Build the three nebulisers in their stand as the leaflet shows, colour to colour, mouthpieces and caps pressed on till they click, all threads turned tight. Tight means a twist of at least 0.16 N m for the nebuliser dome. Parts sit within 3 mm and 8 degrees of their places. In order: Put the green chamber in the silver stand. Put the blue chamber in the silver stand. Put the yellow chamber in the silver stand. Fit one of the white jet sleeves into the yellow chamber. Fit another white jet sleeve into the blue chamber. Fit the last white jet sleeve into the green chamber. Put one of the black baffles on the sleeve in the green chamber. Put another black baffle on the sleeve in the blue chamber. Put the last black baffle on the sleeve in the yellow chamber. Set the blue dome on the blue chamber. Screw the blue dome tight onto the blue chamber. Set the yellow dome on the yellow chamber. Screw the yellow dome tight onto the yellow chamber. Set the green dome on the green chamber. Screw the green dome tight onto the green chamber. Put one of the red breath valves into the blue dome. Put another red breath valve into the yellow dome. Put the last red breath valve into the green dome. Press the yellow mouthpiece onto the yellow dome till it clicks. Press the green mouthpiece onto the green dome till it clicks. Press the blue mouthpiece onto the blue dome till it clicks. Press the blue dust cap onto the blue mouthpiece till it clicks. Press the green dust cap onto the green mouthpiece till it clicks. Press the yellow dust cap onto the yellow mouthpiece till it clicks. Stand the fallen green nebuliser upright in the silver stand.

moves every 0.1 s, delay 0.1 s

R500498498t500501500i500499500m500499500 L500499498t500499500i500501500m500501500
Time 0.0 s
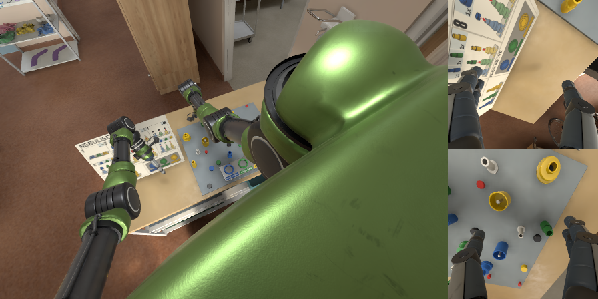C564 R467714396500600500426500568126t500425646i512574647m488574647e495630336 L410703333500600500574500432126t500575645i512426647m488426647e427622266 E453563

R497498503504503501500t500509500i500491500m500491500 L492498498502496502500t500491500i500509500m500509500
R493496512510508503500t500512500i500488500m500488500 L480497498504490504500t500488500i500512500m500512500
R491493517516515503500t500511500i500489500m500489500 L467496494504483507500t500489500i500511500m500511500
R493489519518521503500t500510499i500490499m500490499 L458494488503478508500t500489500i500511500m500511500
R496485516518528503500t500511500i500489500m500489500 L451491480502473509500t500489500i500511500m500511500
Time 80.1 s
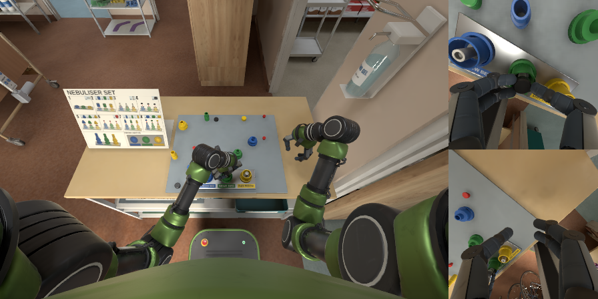C561 R569662337500600500570500429034t500474645i512525647m488525646e558655258 L500687324502600501591497541020t500519630i512482631m488482631e442657244 E500560

Lt500497499
Lt500499499i500502499m500501499
Lt500501500i500499500m500499500
Lt500502500i500498500m500498500
Lt500503500i500496500m500497500
Lt500504500i500496500m500496500
Lm500496500
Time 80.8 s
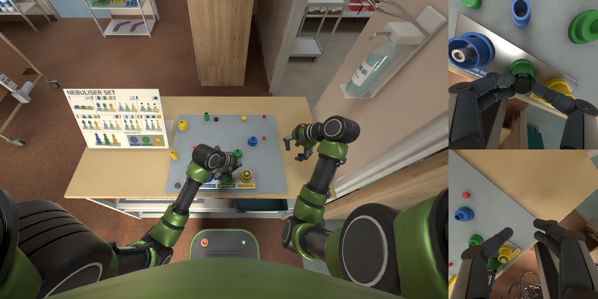C561 R569662337500600500570500429034t500474645i512525647m488525646e558655258 L500687324502600501591497541023t500521630i512480631m488481631e442657244 E500560

hold
Lt500501500i500499500
L499495499500499500500t500503500i500497500m500497500
L498489498500498500500
L490485497500495500500
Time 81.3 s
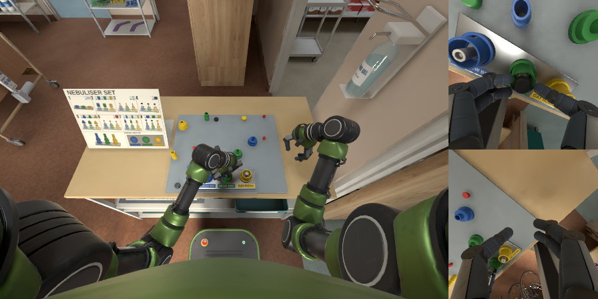C561 R569662337500600500570500429034t500474645i512525647m488525646e558655258 L500686323502600501591497542032t500525630i512476631m488476631e442657244 E500560

L478484495500491500500
L463487493500487500500t500502500i500498500m500498500
L452490491500484500500
L446493490500481500500
L443496490500479501500
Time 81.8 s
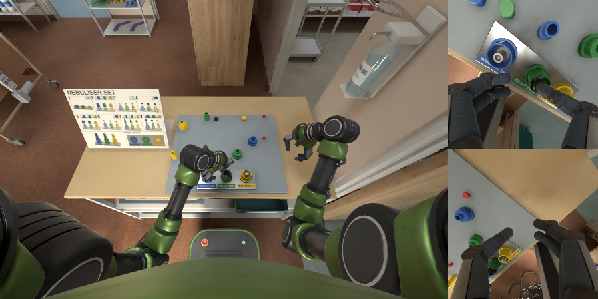C561 R569662337500600500570500429034t500474645i512525647m488525646e558655258 L489681321503600501584497555037t500528630i512473631m488473631e440656239 E500560

L443497490500478501500
L443498489500477501500
L443499489500477500500
L443500489501477501500
L444502490501477501500
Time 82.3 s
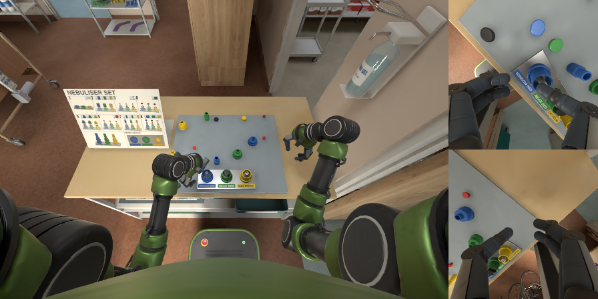C561 R569662337500600500570500429034t500474645i512525647m488525646e558655258 L466680318502600502563497577038t500528630i512473631m488473631e438655225 E500560

L446504490500477501500
L452508491500479501500
L460511492500480500500
L472513494500482501500
L483513496500484501500
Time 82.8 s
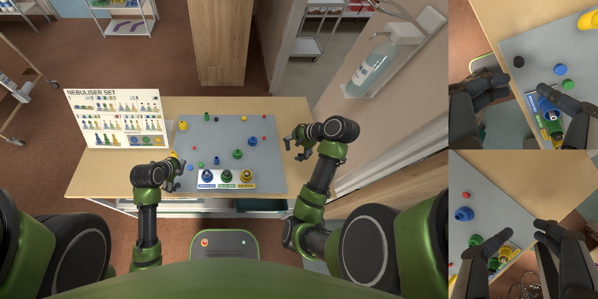C561 R569662337500600500570500429034t500474645i512525647m488525646e558655258 L447683315502600503537497593038t500528630i512473631m488473631e444652215 E500560

L491510498500489501500
L496506498500493500500
hold
hold
hold
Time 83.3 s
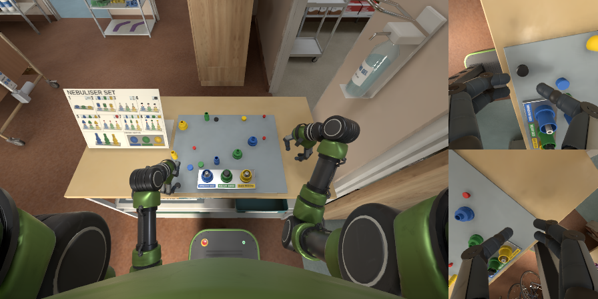C561 R569662337500600500570500429034t500474645i512525647m488525646e558655258 L443686314501600502525497597038t500528630i512473631m488473631e445651212 E500560

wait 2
L500509500
L500519500
L501530500
L501535499
L500532499
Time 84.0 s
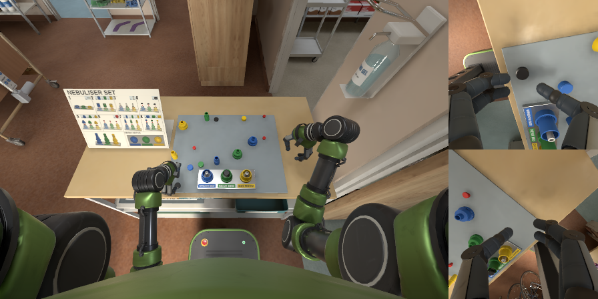C561 R569662337500600500570500429034t500474645i512525647m488525646e558655258 L444691314501600502525497597038t500528630i512473631m488473631e445651211 E500560

L500525499
L500515499
L500508499
hold
hold
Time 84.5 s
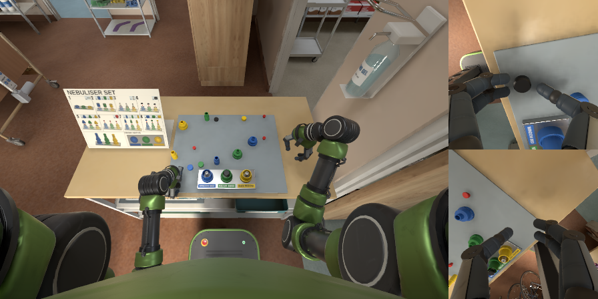C561 R569662337500600500570500429034t500474645i512525647m488525646e558655258 L444701314501600502525498597038t500528630i512473631m488473631e445651210 E500560

hold
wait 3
Lt500495500i500505500m500505500
L500500499
Lt500495500i500505500m500505500
Lt500495500i500505500m500505500
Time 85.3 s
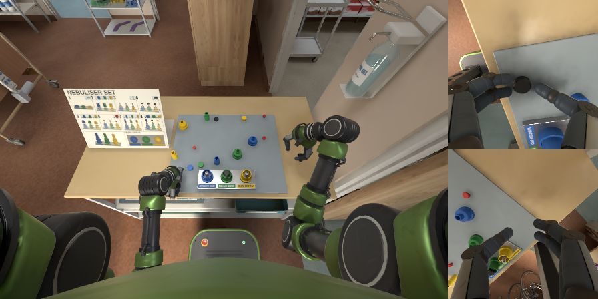C561 R569662337500600500570500429034t500474645i512525647m488525646e558655258 L444701314501600502525497597031t500524630i512477631m488477631e445650210 E500560

Lt500495500i500505500m500505500
Lt500495500i500505500m500505500
Lt500495500i500505500m500505500
Lt500499500i500505500m500505500
Lt500498499i500501499m500501499
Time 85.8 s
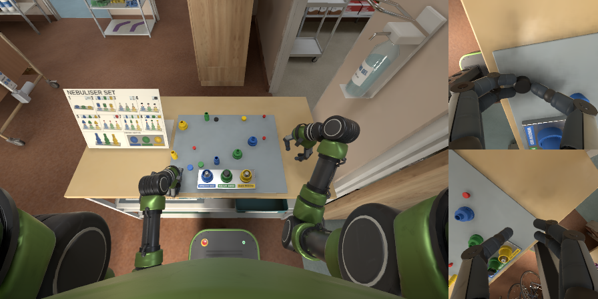C561 R569662337500600500570500429034t500474645i512525647m488525646e558655258 L444701315501600503525497597020t500520630i512482631m488483631e445650210 E500560

Lt500496497i500502498m500502498
Lt500495497
Li500503499m500503499
hold
Lt500496499i500504499m500503499
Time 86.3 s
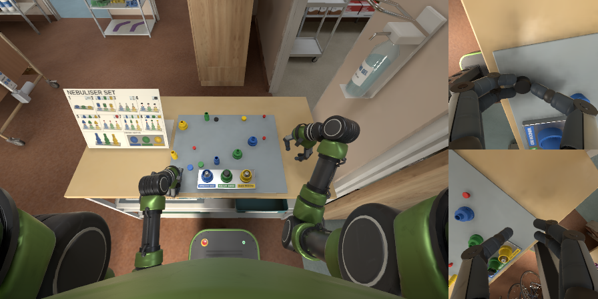C561 R569662337500600500570500429034t500474645i512525647m488525646e558655258 L444701314501600502525497597019t500519629i512482631m488483631e445650210 E500560

hold
hold
L500492499500502500500
L501481499500504500500
L506465501500507500500
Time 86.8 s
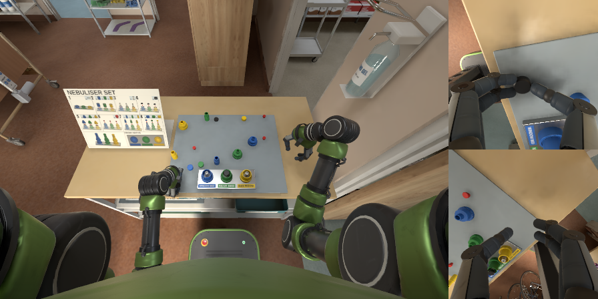C561 R569662337500600500570500429034t500474645i512525647m488525646e558655258 L444700314501600502526498597019t500519629i512482631m488483631e445650210 E500560

L514454503500510500500
L529453508500513500500
L543459511500514500500
L555473514500515500500
L561485516500516500500
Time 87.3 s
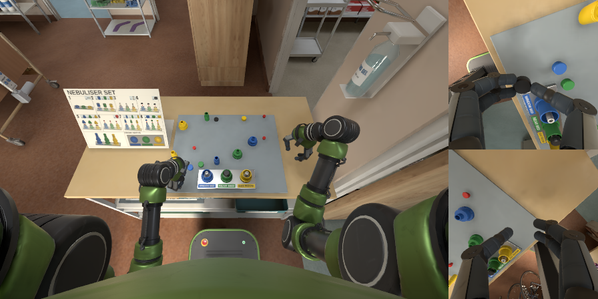C561 R569662338500600500570500429034t500474645i512525647m488525646e558655258 L453684317501600502540498591019t500519629i512482631m488483631e441652216 E500560

L560494516499516500500
L554499514499515499500
L542501510499513499500
L530503506500511499500
L517503503500508499500
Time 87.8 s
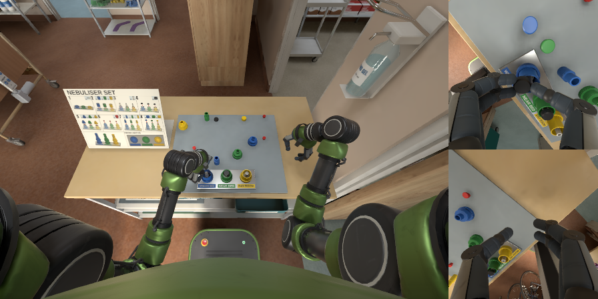C561 R569662337500600500570500429034t500474645i512525647m488525646e558655258 L474682323501600501558499581019t500519629i512482631m488483631e438656230 E500560

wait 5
L500499499
hold
hold
L500501500
L500503500
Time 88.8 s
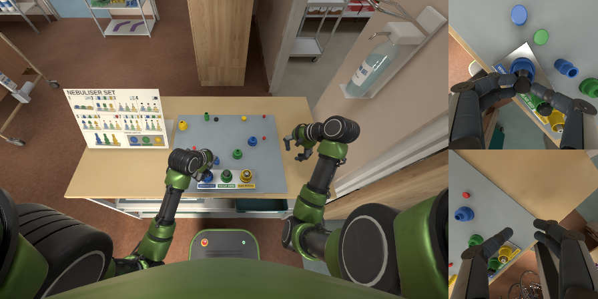C561 R569662337500600500570500429034t500474645i512525647m488525646e558655258 L478683324502600501562498578019t500519629i512482631m488483631e438656233 E500560

L501505499
L500506499
L500507499
L500507499
L500506499
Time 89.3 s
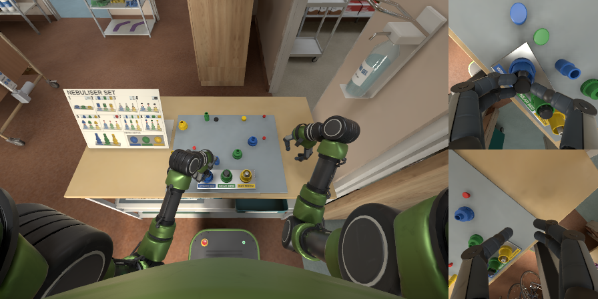C561 R569662337500600500570500429034t500474645i512525647m488525646e558655258 L478685324502600501562498578019t500519629i512482631m488483631e438656232 E500560

L500504499
hold
hold
hold
Lt500498499i500503498m500502499
Lt500499500i500501500m500501500
